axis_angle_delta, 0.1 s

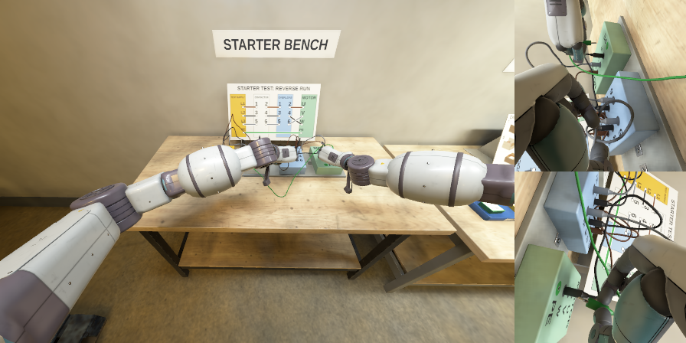R 846 -360 123, 79 -46 -40, 53 84 8, 0, tips 24 44 133, 28 69 135, 8 56 78. L 797 -101 129, 72 14 -68, -25 97 -6, 12, tips 24 -35 133, 26 -80 135, 9 -54 92. Base. Head 0 43. Camera 180 0 622, 73 0 -68, 0 -100 0

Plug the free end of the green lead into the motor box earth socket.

right position: 0.0 0.1 0.1; thumb: 0.4 1.2 -0.5; index: 0.2 -1.0 -0.6; middle: 0.0 -0.1 0.1
left position: 0.0 0.0 0.0; gripper: 1.2; thumb: 0.0 0.0 0.0; index: 0.0 -0.1 0.0; middle: 0.0 0.0 -0.1
base: 0.0 0.0 0.0
head: 0.1 0.0
